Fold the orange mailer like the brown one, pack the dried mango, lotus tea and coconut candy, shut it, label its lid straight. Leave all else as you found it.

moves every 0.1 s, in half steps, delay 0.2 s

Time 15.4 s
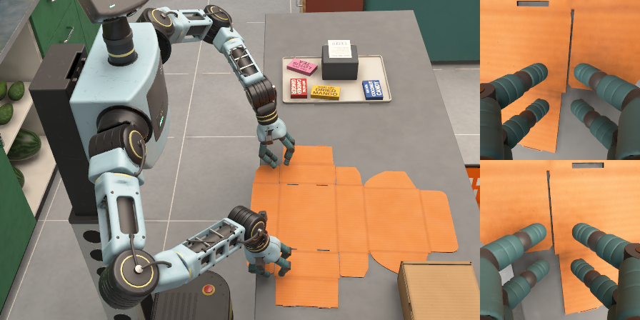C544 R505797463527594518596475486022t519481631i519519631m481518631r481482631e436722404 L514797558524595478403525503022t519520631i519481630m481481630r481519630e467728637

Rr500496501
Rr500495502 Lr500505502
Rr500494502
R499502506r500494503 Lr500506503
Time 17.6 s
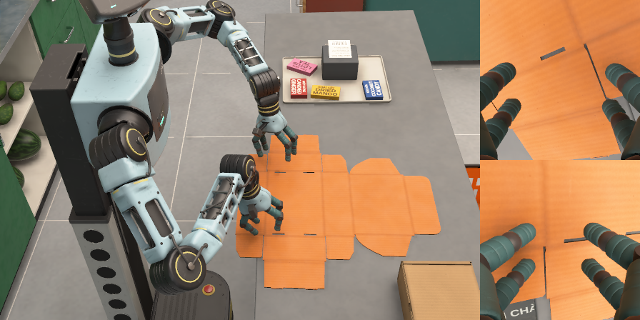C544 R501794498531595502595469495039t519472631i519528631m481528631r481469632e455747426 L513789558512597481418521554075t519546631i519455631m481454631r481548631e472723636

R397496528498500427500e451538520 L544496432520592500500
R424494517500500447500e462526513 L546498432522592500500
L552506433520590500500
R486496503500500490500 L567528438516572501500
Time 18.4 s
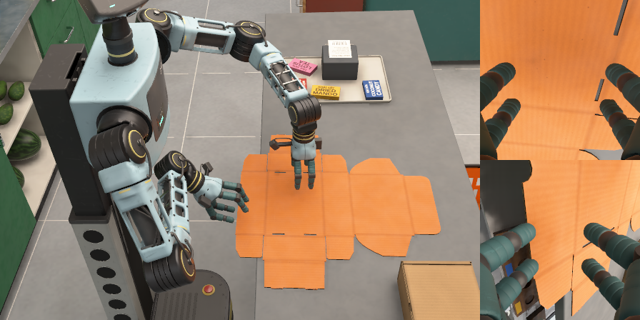C544 R483792508572570496570428496039t519472631i519528631m481528631r481471631e448756434 L530792537499600499500501600075t519546631i519455631m481454631r481547631e493723602

L498502502
L498500502500500498500
hold
hold
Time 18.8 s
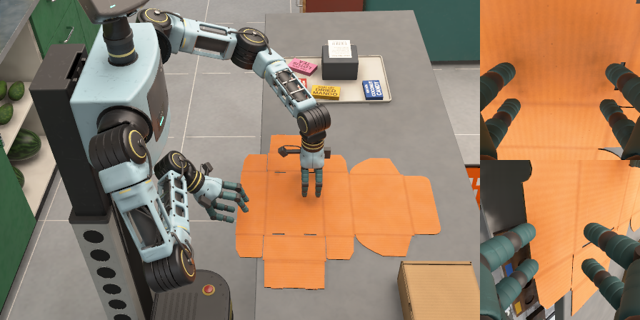C544 R482792508572570496570428496039t519472631i519528631m481528631r481471631e448756434 L534795535499600500505500600075t519546631i519455631m481454631r481547631e494724597

hold
R500500500 L500500498
hold
hold
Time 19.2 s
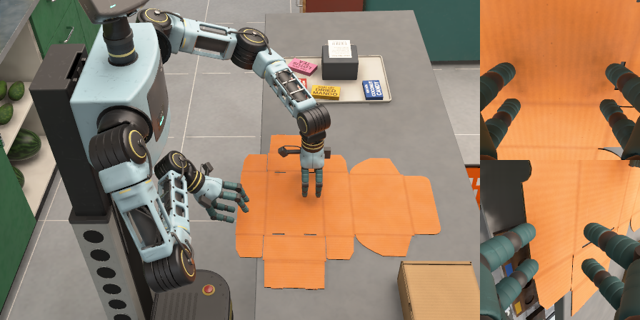C544 R483792508571570496570428496039t519472631i519528631m481528631r481471631e448756434 L534796535500600500505500600075t519546631i519455631m481454631r481547631e494724597

hold
R498500500
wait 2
R493522505500502492500 L496510501
R489544508499504484500 L496520501500502500500
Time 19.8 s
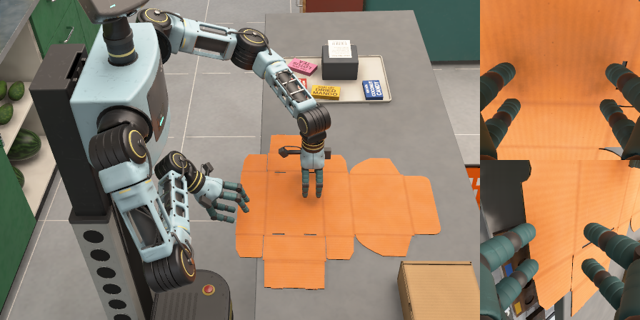C544 R483793508572570496570428496039t519472631i519528631m481528631r481471631e448756434 L535796534500600500505500600075t519546631i519455631m481454631r481547631e494725597

R499554506 L496530501500504500500
R515546503 L496530501
R533530500 L496522501
R542512498
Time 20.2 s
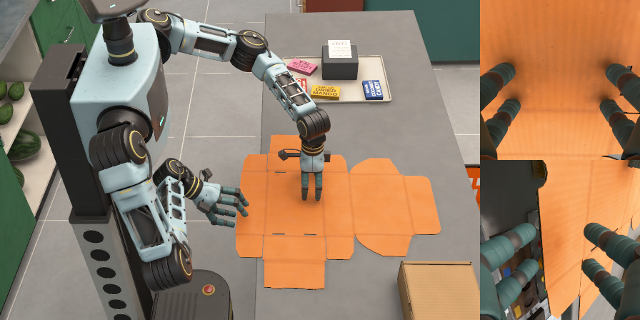C544 R483799509576565494565424495039t519472631i519528631m481528631r481471631e446757436 L534799534500600500507500600075t519546631i519455631m481454631r481547631e494726596

R540478496502500512500e527486493 Li500499500r500499500
R534448497503500524500
R532428498504500542500 Lr500498500
R536426497504500554500r500501500
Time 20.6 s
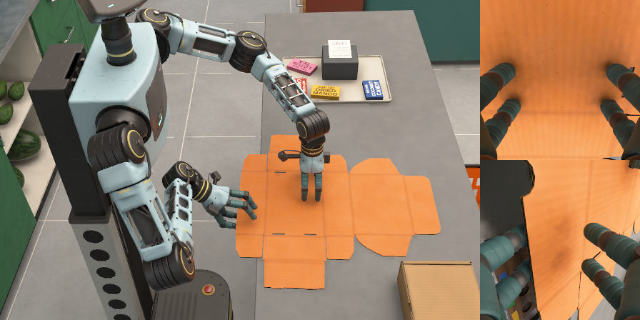C544 R488801508575565494565424495039t519472631i519528631m481528631r481471631e448757436 L534799534500600500507500600076t519546631i519455631m481455631r481547631e493726596

R546430497505498560500
R553440498507496560500t500504499i500496499m500496499r500505499 Lm500499500
R565452498516494550500t500508499i500490498m500490498r500512498 Lt500499501i500498501
R574468494524490540500t500512497i500484496m500484496r500518495
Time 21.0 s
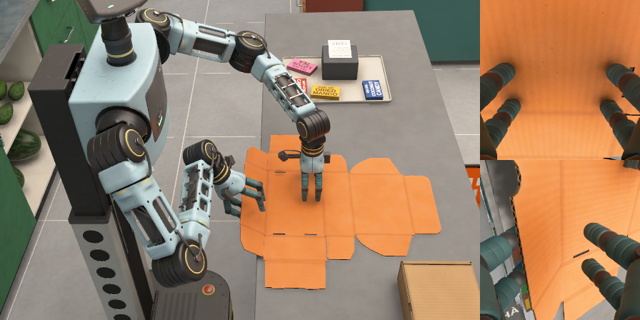C544 R494789508552586497585448494042t519469631i519528631m481528631r481469631e454753435 L534799534500600500506500600076t519546631i519455631m481454631r481547631e493726596

R582488492536488528500r500517496
R584508490542486516500t500508498i500493498m500493498r500512497
R579528489543488510500t500503500i500500501m500500501r500507499
R569544489538490507500t500500501i500504502m500504502r500503500
